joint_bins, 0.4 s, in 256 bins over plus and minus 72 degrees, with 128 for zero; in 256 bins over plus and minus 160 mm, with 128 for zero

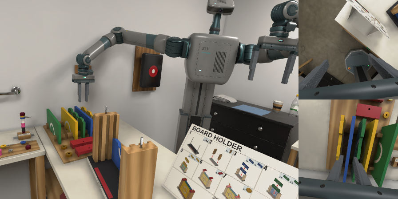R joints 70 117 -105 94 98 -57 -69, 154 -792 215, 0 0 -100, 67 -74 0, 32. L joints 104 35 -83 116 -73 98 -98, 504 134 496, 0 0 -100, 0 -100 0, 128. Torso joints 890. Base. Camera 1304 -317 551, -97 -4 -24, -6 99 10

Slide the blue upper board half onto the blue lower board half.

133 118 107 119 131 144 127 64 128 128 128 128 128 128 128 255 127 128 128 128
